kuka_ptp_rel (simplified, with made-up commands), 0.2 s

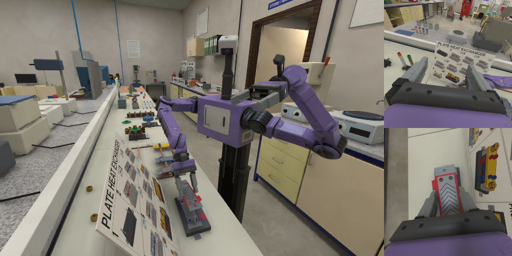R joints 101 -3 69 74 97 43 -11, 516 213 1037, 17 56 -81, 95 -31 -1, 51. L joints 147 103 87 130 -65 -83 -137, 429 372 1410, 93 -18 -31, -20 -98 -4, 94. Torso joints 839. Base. Camera 887 649 1505, -62 -71 -33, -76 66 2

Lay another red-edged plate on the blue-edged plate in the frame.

R: PTP_REL {A1 -1.49, A2 -1.41, A3 -0.39, A4 -2.26, A5 -0.36, A6 -0.16, A7 0.28}
R: GRIP(41.3)
L: PTP_REL {A1 -0.02, A2 -0.09, A3 -0.02, A4 0.01, A5 -0.06, A6 0.03, A7 0.07}
